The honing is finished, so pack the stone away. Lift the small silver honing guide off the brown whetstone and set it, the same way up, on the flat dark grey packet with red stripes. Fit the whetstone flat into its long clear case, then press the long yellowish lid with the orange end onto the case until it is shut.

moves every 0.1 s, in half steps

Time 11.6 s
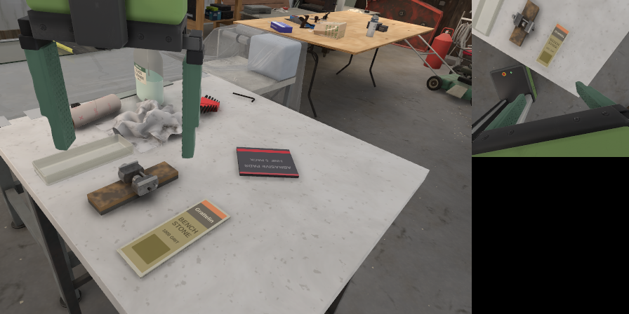C533 R482542318500600500600500502110e458475312

R500500500500500500468
R494500517503494500500
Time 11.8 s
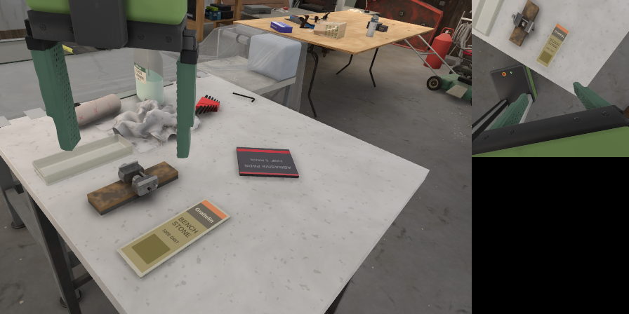C533 R482542318500600500600500502093e458475312

R487500544506484500500
R478500576508474500500
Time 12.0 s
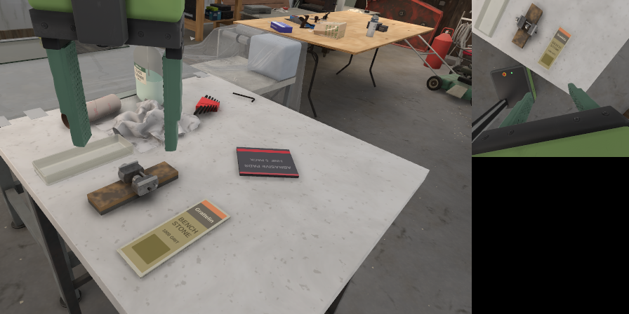C533 R481542322500600502600500507078e457475313

R471498598511464503500
R465498612514460503500
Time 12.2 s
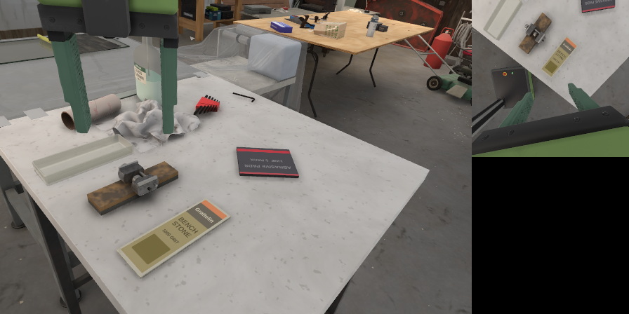C533 R478542331499600505598500518078e455475318

R464498616516458504500
R462496618516456504500
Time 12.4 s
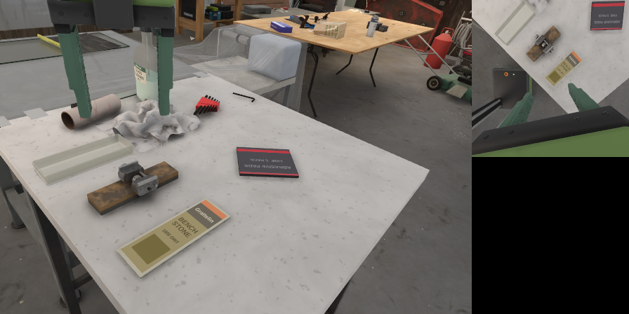C533 R475542341497600509595500530078e454475324

R462496618514456506500
R461494619514456506500
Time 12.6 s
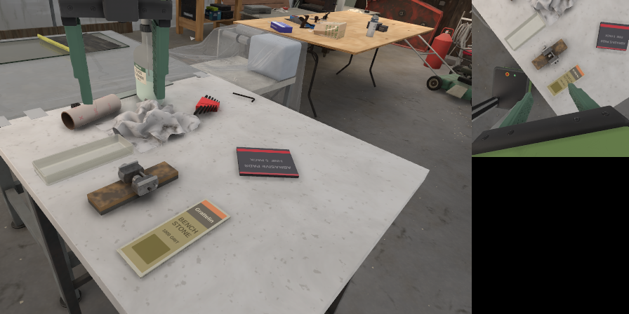C533 R472541350494599512591500542078e453475330

R462494618514458508500
R461494616514458508500
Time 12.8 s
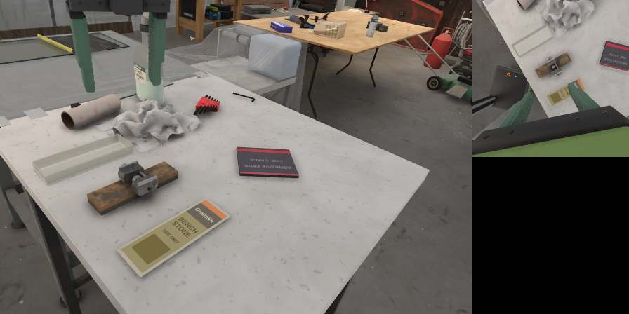C533 R469541360491598515585500553078e453475337

R461492616513458510500
R465492603511462508500
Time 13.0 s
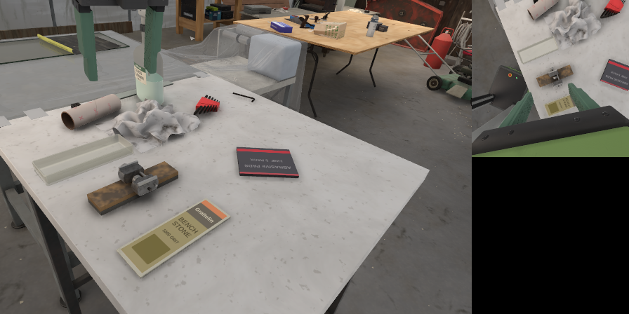C533 R465540370486598516578500563078e453475344

R471494584510468507500
R482494555507480504500
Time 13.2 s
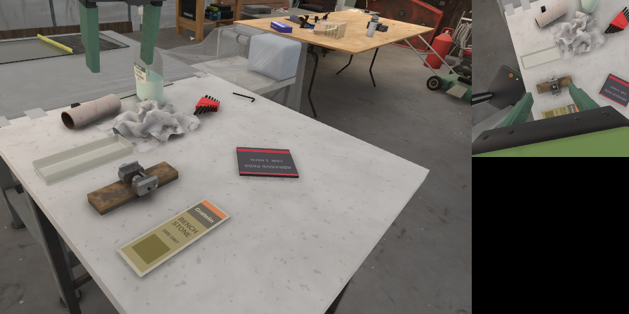C533 R463540377483597517572500570078e454475351

hold
R496498510501496501500
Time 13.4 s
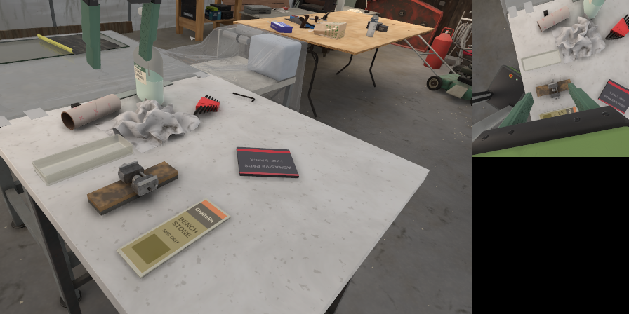C533 R463540379482597518570500572078e454475353

hold
hold
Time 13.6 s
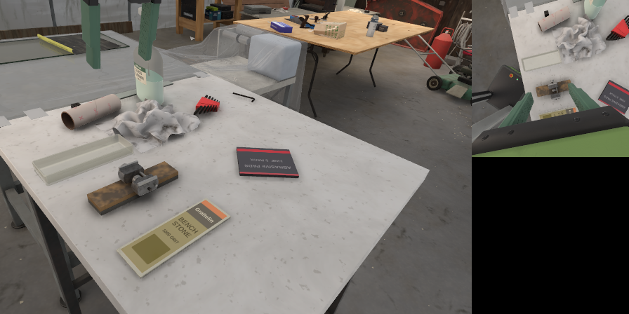C533 R462539379482597518569500572078e454475353

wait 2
R500506500e501508499
R500518500e501518499
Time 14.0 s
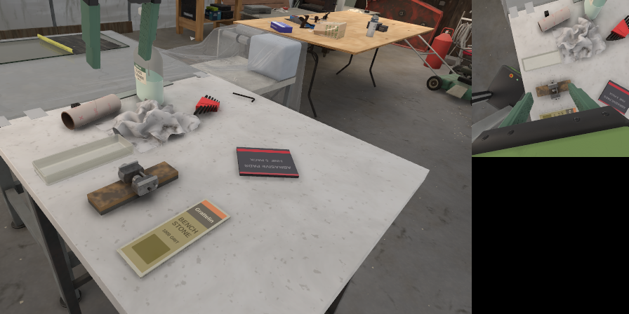C533 R462540379482597518569500572078e454475353

R500532500e501532499
R501546501e500544500
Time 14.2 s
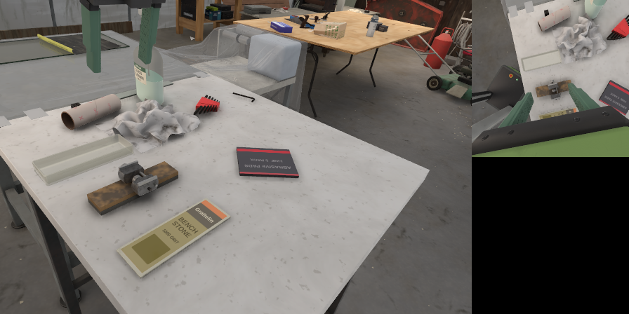C533 R462542379482597518569500572078e454477353

R501558501e499552501
R500568500e497558503
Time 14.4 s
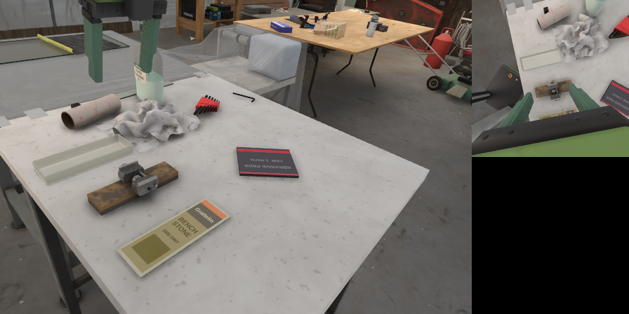C533 R462546379482597518569500572078e454481353

R500572500e494558503
R500570500e496558501
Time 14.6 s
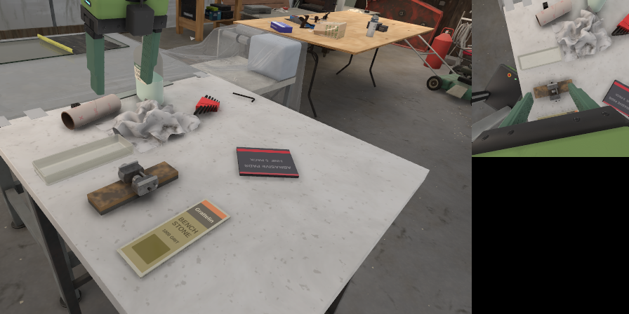C533 R462551379482597517569500572078e453486354

R500570500e499558501
R500568500e500558500
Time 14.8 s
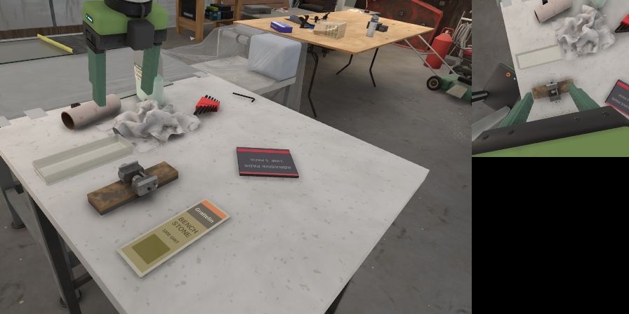C533 R462556379483597517569500572078e453491354

R500568500e500558500
R500570500e500558500
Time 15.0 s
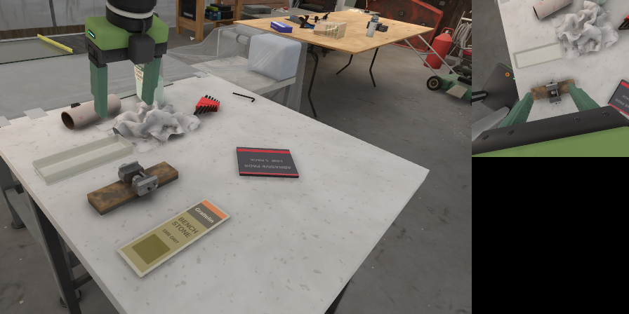C533 R462561379482597517569500572078e453496354

R500568500e500558500
R500570500e500558500
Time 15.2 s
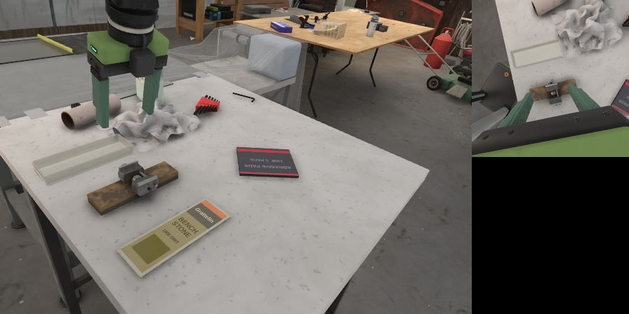C533 R462566379483597517569500572078e453501354

R500568500e500558500
R500570500e500558500
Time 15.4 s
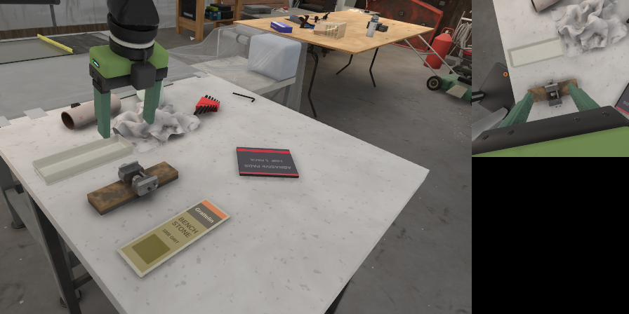C533 R462571379483597517569500572078e453506354

R500568500e500558500
R500568500e500558500
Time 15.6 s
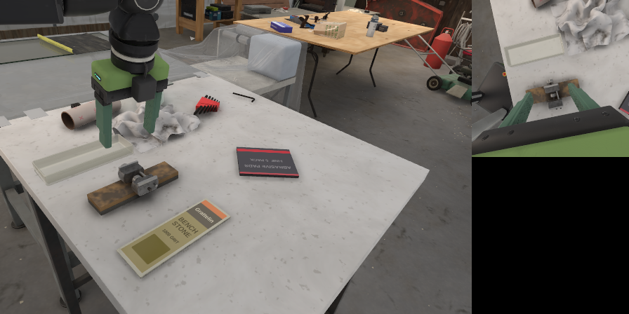C533 R462576379483597517569500572078e453511354

R500568500e500558500
R500562500e503558497
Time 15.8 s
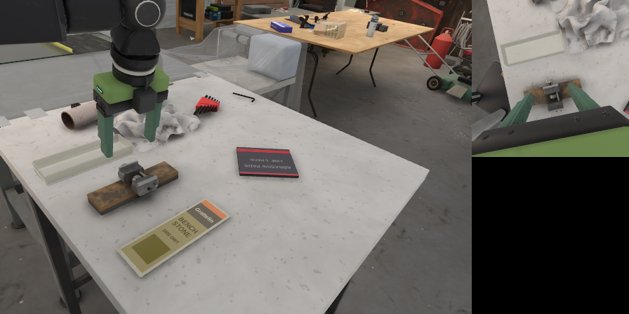C533 R462581379482597517569500572078e453516354

R500552500e504554496
R500538500e504540496
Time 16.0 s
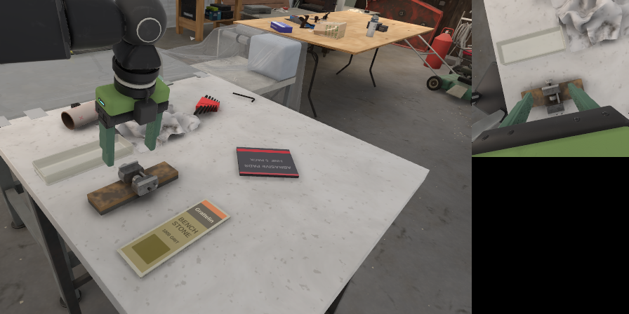C533 R462586379482597517570500572078e454521353

R499520501501500501500
hold
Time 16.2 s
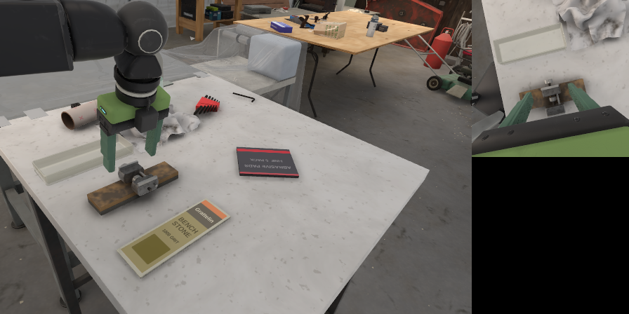C533 R462589379482597518569500572078e454524353

hold
hold
R501502501
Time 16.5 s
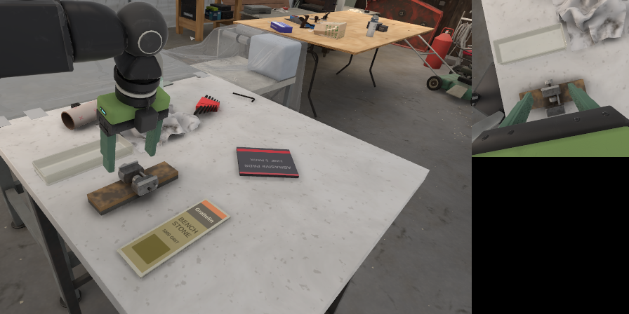C533 R462589379481597518570500572078e454524353

R501510501e501512499
R500526500e501528499
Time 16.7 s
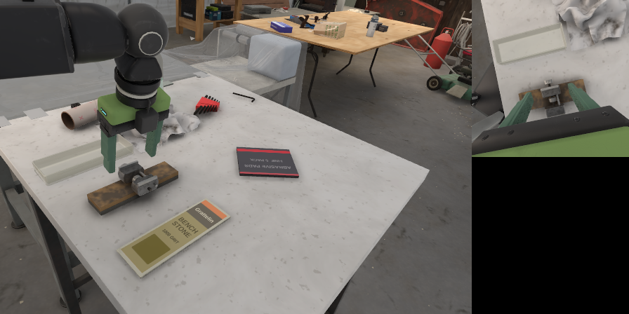C533 R462589379481597518570500572078e454524353

R500544500e500542500
R500552500e500552500
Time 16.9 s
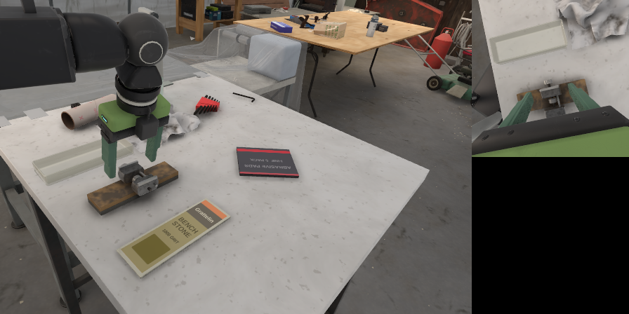C533 R462593379481597518570500572078e454527353

R500548500e500550500
R500532500e500534500
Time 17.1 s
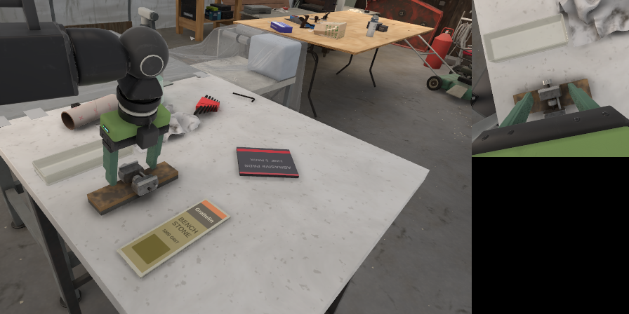C533 R462597379481597518570500572078e454532353

R500516500
hold
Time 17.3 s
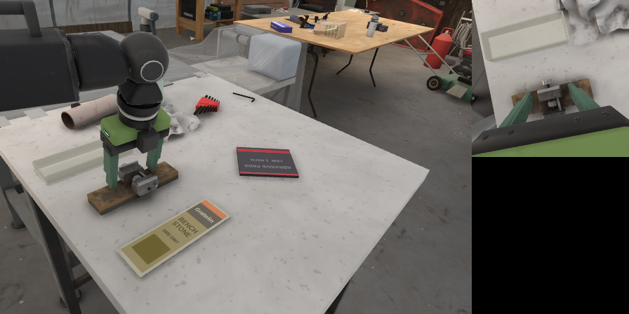C533 R462598379481597518570500572078e454534353

hold
R500500500500500500460
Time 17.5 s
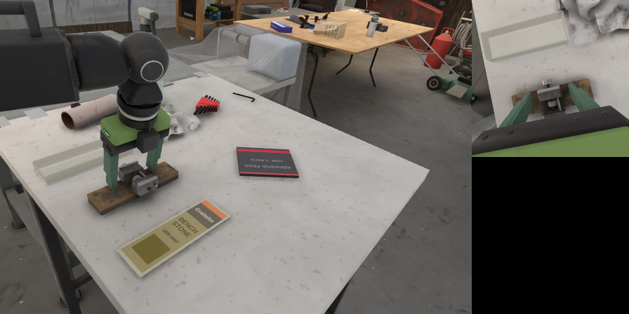C533 R462598379481597518570500572078e454534353

R500500500500500500460
R500500500500500500460
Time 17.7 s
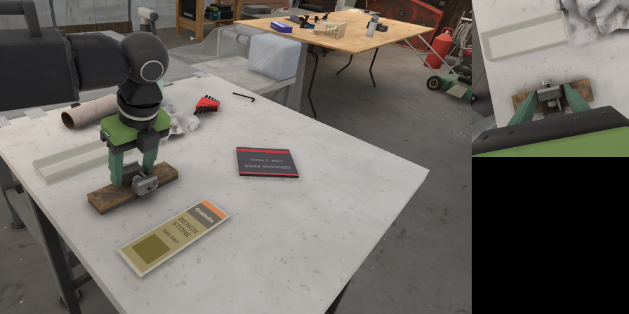C533 R462598379481597518570500572052e454534353

R500500500500500500473
hold
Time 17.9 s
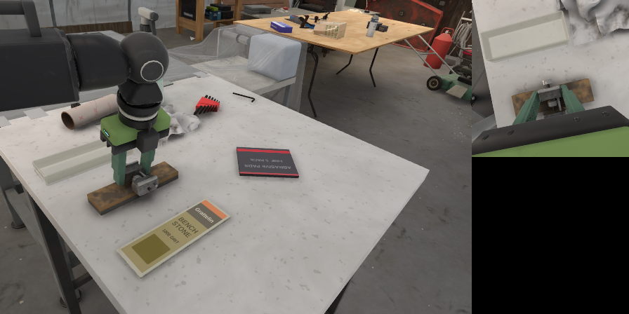C533 R462598379481597518570500572047e454534353

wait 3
R500498500
R500488500e500490500
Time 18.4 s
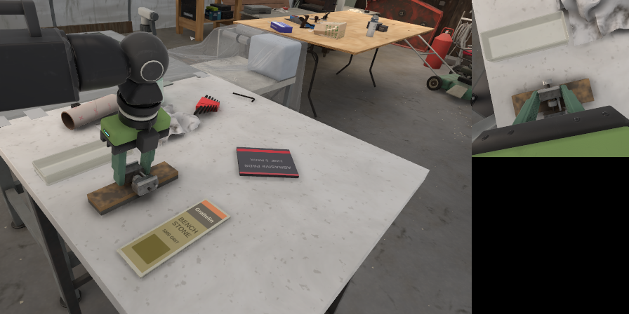C533 R462598379481597518570500572047e454534353

R500476500e500476500
R500470500e500470500
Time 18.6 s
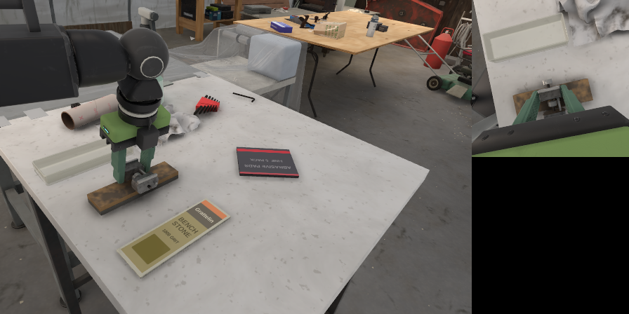C533 R462596379481597518570500572047e454532353

R500474500e500476500
hold
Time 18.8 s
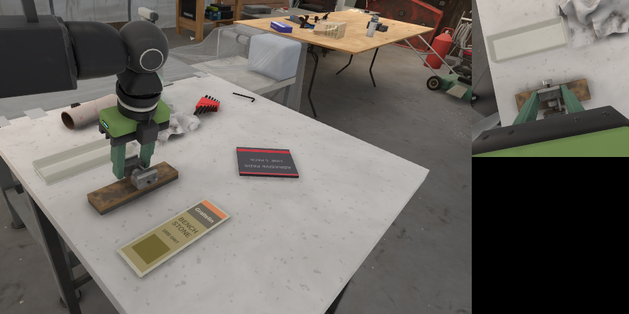C533 R462594379481597518570500572047e454530353

hold
hold
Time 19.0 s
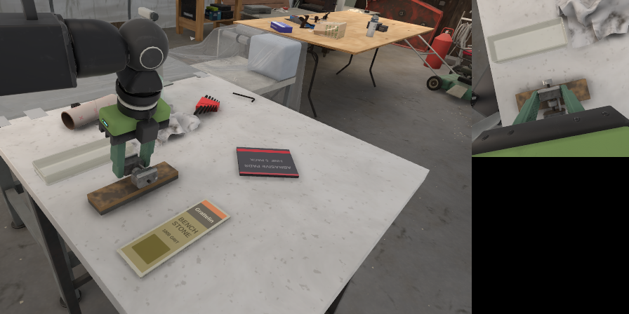C533 R462594379481597518570500572047e454529353

R527500515500510500500
R558500529500522500500
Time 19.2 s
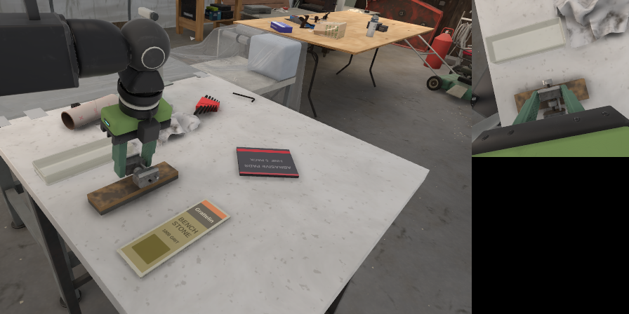C533 R464594380482597518571500570047e455529353

R591500545500534500500
R609500555500540500500
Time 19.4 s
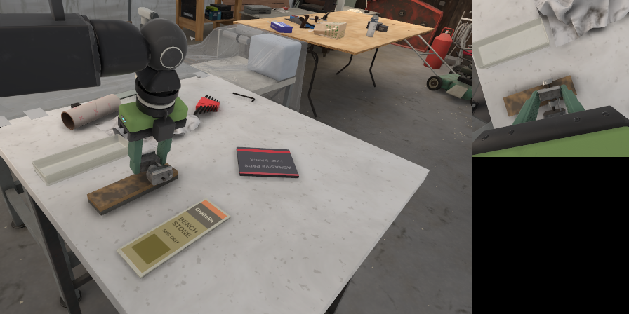C533 R472594384483597520578501562047e460529356

R619500559501544499500
R620500560501544499500
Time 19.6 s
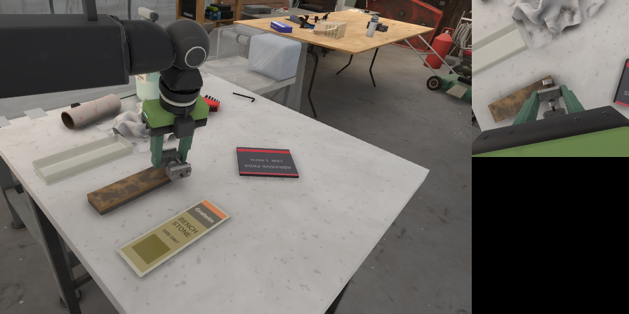C533 R482594389486597522585501552047e468529360

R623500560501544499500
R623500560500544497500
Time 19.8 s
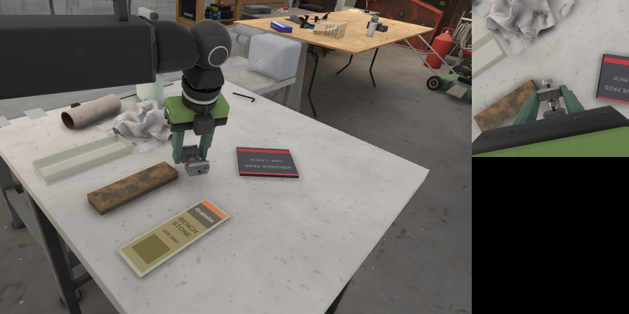C533 R492594394489597524591501541047e477529364

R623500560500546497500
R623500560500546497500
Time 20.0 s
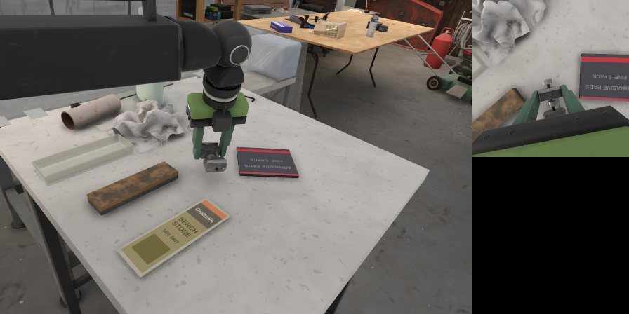C533 R503594399492597524596500529047e485529368

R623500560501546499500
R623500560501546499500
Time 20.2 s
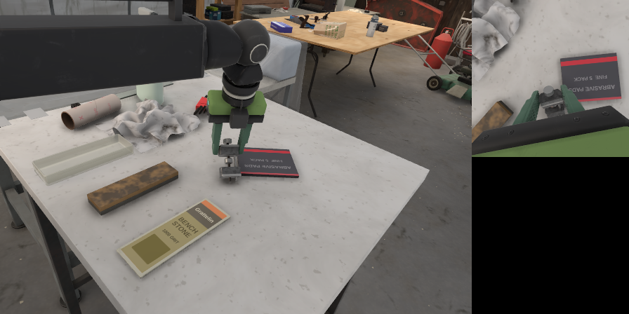C533 R513594404496597525599500516046e493529373

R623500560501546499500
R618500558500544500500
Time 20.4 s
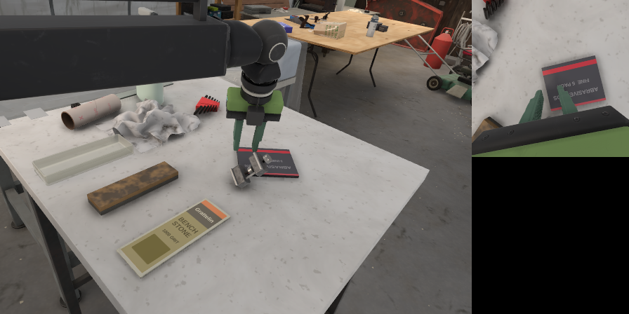C533 R523594409499597526600500502033e501529378

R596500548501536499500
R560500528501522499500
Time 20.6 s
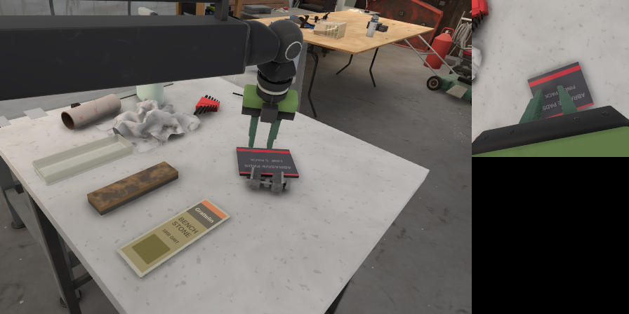C533 R532594413501597526600501492033e508529382

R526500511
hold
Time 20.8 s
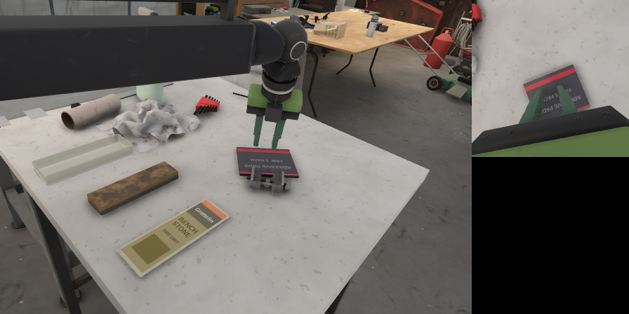C533 R533594414502597526599500490033e510529383

hold
R503500494500512500540
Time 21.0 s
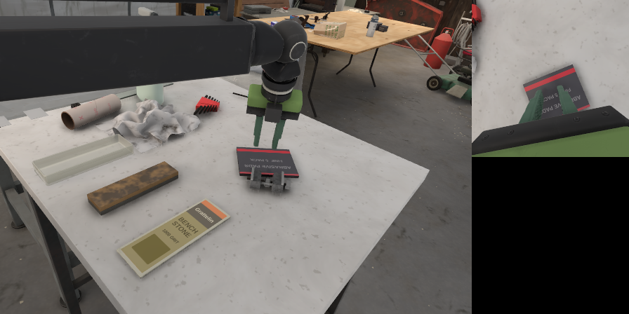C533 R533594414503597526599500489033e510529383

R504500487499524499540
R506500480497536500535
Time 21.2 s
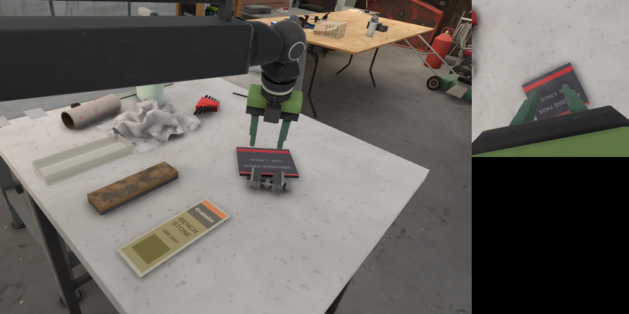C533 R534594412505597525598500482061e510529383

R506500475497542500500
R507500473499546501500
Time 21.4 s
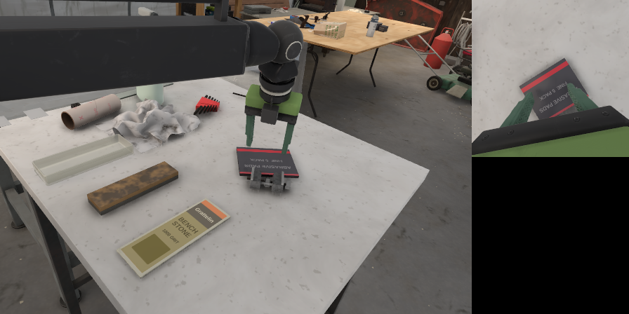C533 R534594410508597524595500469075e508529382

R507500473499548501500
R507502473499550501500
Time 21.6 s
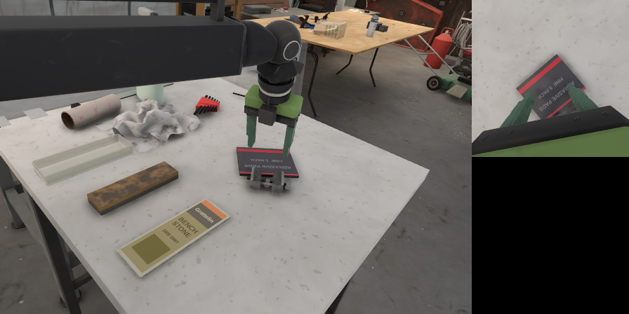C533 R535594408510597522590500456075e507529380

R507502473497550500500
R506502472497550500500
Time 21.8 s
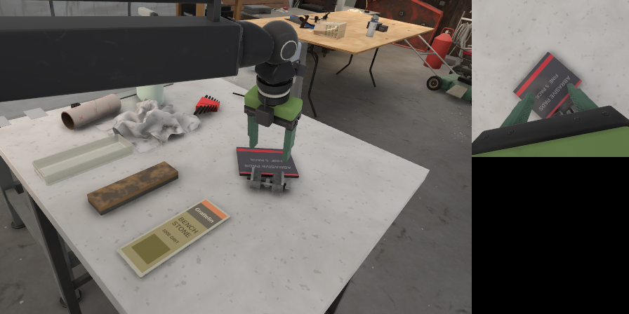C533 R536594406514597520582500443075e505529379

R506500472499548501500
R506500472499548501500
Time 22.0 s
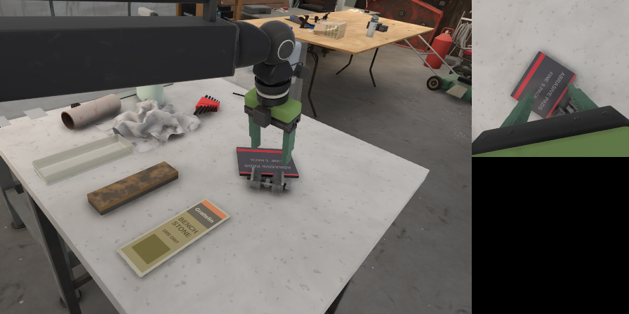C533 R536594403516597518574500432075e504529379

R507500470499548501500
R507500470497550503500
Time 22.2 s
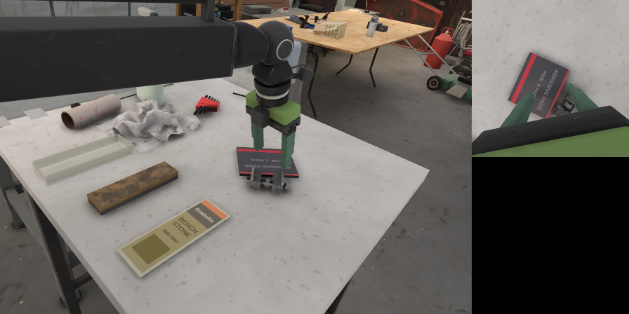C533 R537594401518597515563500423075e503529378

R507500470497550503500
R506500472497550503500
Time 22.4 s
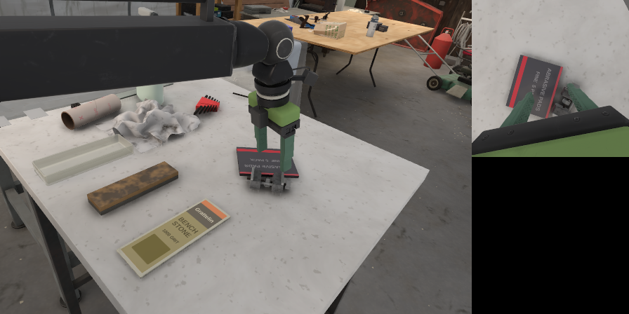C533 R537594398519598511551500414075e503529378

R504502470499548501500
R504502470499548501500
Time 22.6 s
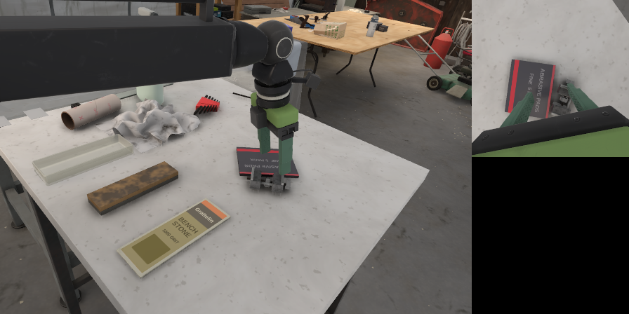C533 R537595396520598508538500408075e503529378

R504502470499548501500
R506500472499550501500
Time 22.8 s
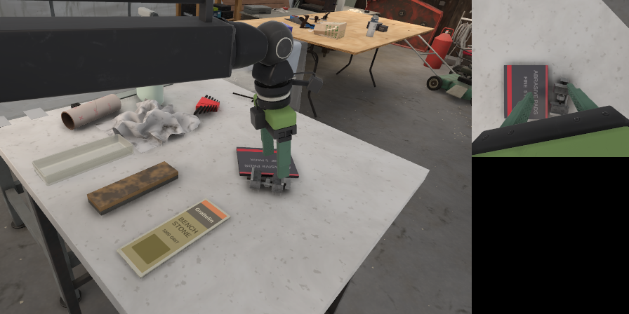C533 R538595393520598505525500403075e503529377

R506500472499550501500
R503500472500550503500
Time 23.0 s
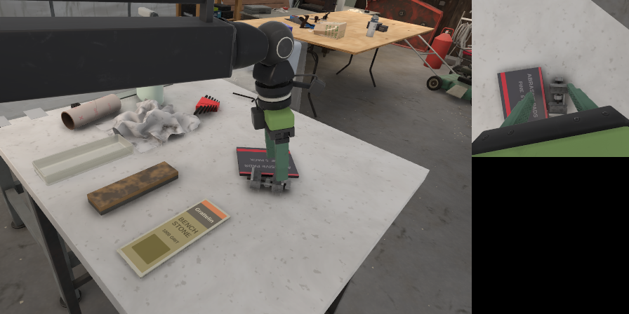C533 R538595391520598502510500401075e503529377

R503500472500548503500
R503500477500540503500
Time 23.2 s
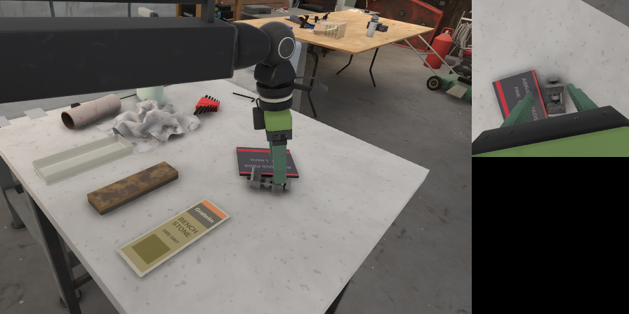C533 R538595388520598499496500400075e504529376

R503500483499530501500
R503500489500518500500
